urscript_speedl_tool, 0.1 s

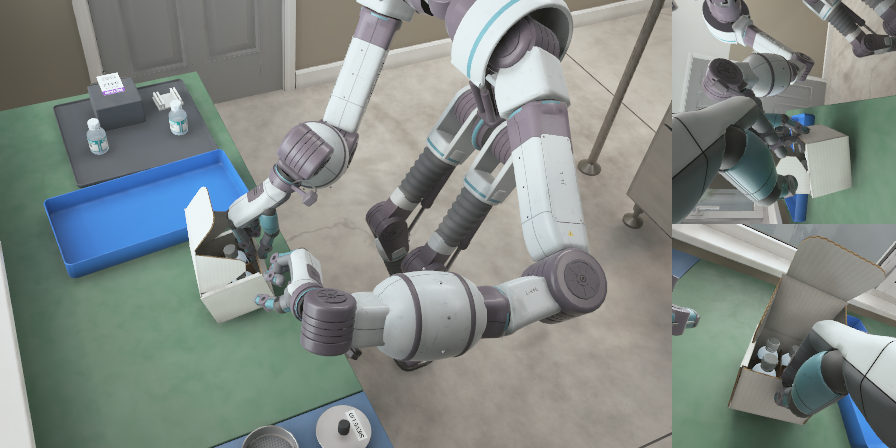R -106 1112 958, 8 99 -13, -99 7 -11, 0, tips 21 48 153, 25 65 155, 9 56 79. L -73 1031 806, -67 68 30, -23 19 -95, 16, tips 21 -33 153, 23 -83 154, 9 -54 93. Base. Camera 1234, 4 73 68, 100 -5 0

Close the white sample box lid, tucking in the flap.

speedl(in_tool([-0.010, -0.037, 0.039, -0.21, 0.07, -0.15]), a=5) # right
rq_move(255) # right
set_thumb([0.000, 0.000, 0.000]) # right
set_index([0.000, 0.000, 0.000]) # right
set_middle([0.000, 0.000, 0.000]) # right
speedl(in_tool([0.000, 0.000, 0.000, 0.00, 0.00, 0.00]), a=5) # left
rq_move(222) # left
set_thumb([0.000, 0.000, 0.000]) # left
set_index([0.000, 0.000, 0.000]) # left
set_middle([0.000, 0.000, 0.000]) # left
set_base([0.000, 0.000, 0.00])
